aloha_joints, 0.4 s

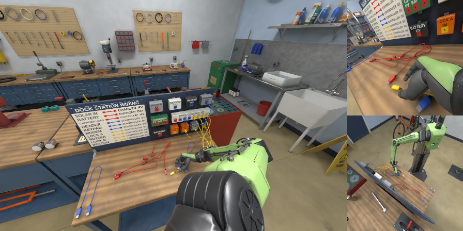R joints -46 61 75 37 113, 275 -450 40, 29 72 -63, 91 -41 -6, 16, tips 15 25 125, 15 69 125, 6 44 74, -10 40 66. Torso joints 859. Base. Head -60 36. Camera 94 -77 750, 41 -70 -58, -86 -50 0
[-0.802, 1.058, 1.306, 0.647, 1.965, 0.17, 0.015, 0.025, 0.125, 0.015, 0.069, 0.125, 0.006, 0.044, 0.074, -0.010, 0.040, 0.066, 0.859, 0.000, 0.000, 0.000, -1.044, 0.620]

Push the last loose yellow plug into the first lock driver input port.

[-0.769, 0.967, 1.438, 0.414, 1.891, 0.16, 0.016, 0.025, 0.125, 0.015, 0.069, 0.125, 0.006, 0.044, 0.074, -0.010, 0.040, 0.066, 0.859, 0.000, 0.000, 0.000, -1.043, 0.620]
